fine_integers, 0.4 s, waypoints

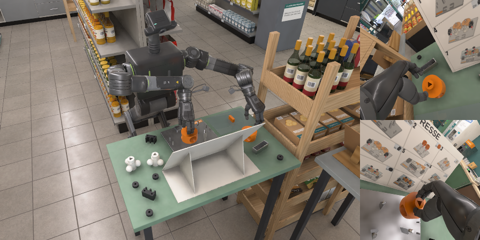R 446 -15 135, 1 0 -100, 92 -38 1, 25, tips 15 27 124, 24 67 125, 6 68 125, -10 43 57, -22 42 52. L 515 312 109, 0 0 -100, -99 -13 0, 47, tips 15 -16 124, 23 -78 125, 6 -78 125, -10 -40 66, -21 -39 60. Base. Camera 1319 -508 992, -70 35 -63, 46 89 -1
44591,-1526,13474,26054,17417,40,2550,1512,2705,12400,2363,6700,12535,639,6809,12525,-1009,4269,5653,-2170,4181,5178,51515,31181,10903,23653,-20653,-17,4705,1499,-1601,12397,2347,-7835,12515,600,-7778,12481,-984,-4043,6628,-2137,-3931,5981,0,0,0

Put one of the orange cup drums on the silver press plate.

44634,-1545,9566,26053,17416,35,1045,1609,3555,12256,2265,6198,12425,639,6409,12396,-986,4317,5574,-2124,4186,5176,51511,31192,10905,23656,-20655,-18,4751,1512,-1569,12400,2336,-7854,12511,597,-7797,12485,-988,-4047,6546,-2149,-3941,5942,0,0,0
